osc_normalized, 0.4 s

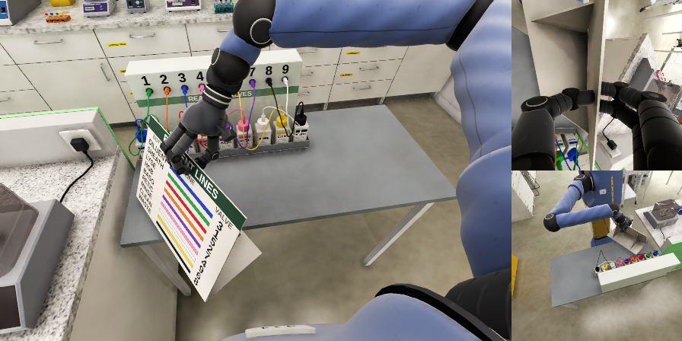R 542 46 1056, -25 54 -80, -35 72 60, 0, tips 0 -13 159, 15 7 161, -15 7 160. Base. Camera 131 -25 1507, 62 -16 -77, -25 -97 0

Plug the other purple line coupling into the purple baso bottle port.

[0.028, -0.222, -0.003, -0.005, -0.001, 0.383, 1.00, 0.000, 0.000, 0.000, 0.000, 0.000, 0.000, 0.000, 0.000, 0.000, 0.000, 0.000, 0.000]
